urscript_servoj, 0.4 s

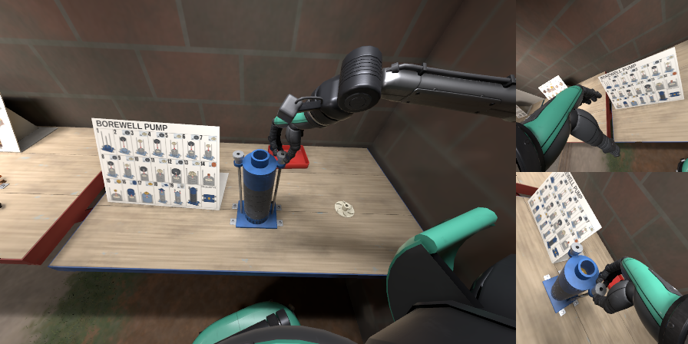R joints 140 79 -122 138 77 -66 50, 409 -208 1035, -2 1 -100, 98 21 -2, 19, tips 15 30 124, 23 64 125, 5 64 125, -10 41 58, -21 39 53. L joints 92 62 -40 120 79 -109 47, 425 245 1211, 0 0 -100, -100 0 0, 96, tips 15 12 123, 21 -106 124, 4 -106 125, -13 -107 122, -28 -104 102. Torso joints 254. Base. Head -20 40. Camera 128 -31 1308, 64 -26 -72, -34 -94 4
servoj([2.4430, 1.3810, -2.1335, 2.4101, 1.3356, -1.1593, 0.8798]) # right
rq_move(205) # right
set_thumb([0.015, 0.030, 0.124]) # right
set_index([0.023, 0.064, 0.125]) # right
set_middle([0.005, 0.064, 0.125]) # right
set_ring([-0.010, 0.041, 0.058]) # right
set_little([-0.021, 0.039, 0.053]) # right
servoj([1.6012, 1.0895, -0.6900, 2.0895, 1.3874, -1.9016, 0.8251]) # left
rq_move(0) # left
set_thumb([0.015, 0.012, 0.123]) # left
set_index([0.021, -0.106, 0.124]) # left
set_middle([0.004, -0.106, 0.125]) # left
set_ring([-0.013, -0.107, 0.122]) # left
set_little([-0.028, -0.104, 0.102]) # left
set_torso([0.254])
set_base([0.000, 0.000, 0.0000])
set_head([-0.3494, 0.6993])

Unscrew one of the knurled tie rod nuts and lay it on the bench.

servoj([2.3207, 1.3907, -2.0587, 2.1564, 1.9650, -1.0247, -0.3513]) # right
rq_move(244) # right
set_thumb([0.019, 0.058, 0.113]) # right
set_index([0.022, 0.051, 0.121]) # right
set_middle([0.006, 0.052, 0.120]) # right
set_ring([-0.011, 0.042, 0.056]) # right
set_little([-0.021, 0.041, 0.051]) # right
servoj([1.5986, 1.0944, -0.6885, 2.0898, 1.3882, -1.8987, 0.8218]) # left
set_base([0.000, 0.000, 0.0004])
